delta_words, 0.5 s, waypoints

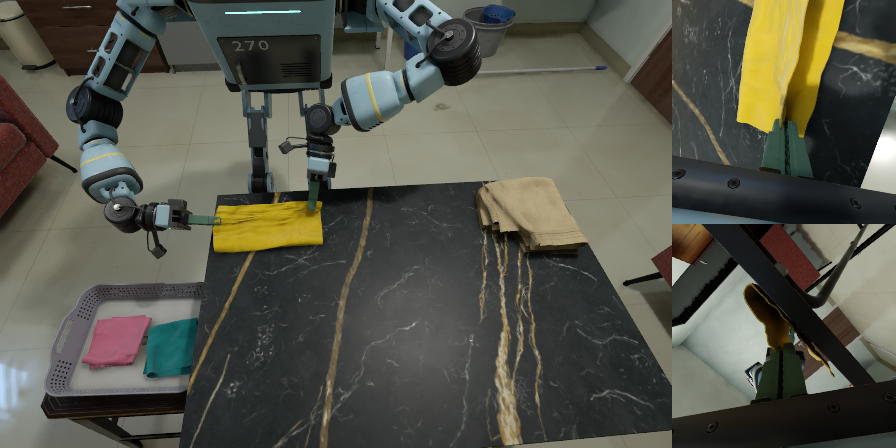R -280 689 500, 99 12 1, -11 86 50, 2. L -53 691 554, -15 77 -62, -6 62 78, 2. Base. Camera 1471, 1 81 58, 100 -1 0

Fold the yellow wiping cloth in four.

R left 1 up 1 away 3 open 15 L right 0 open 1
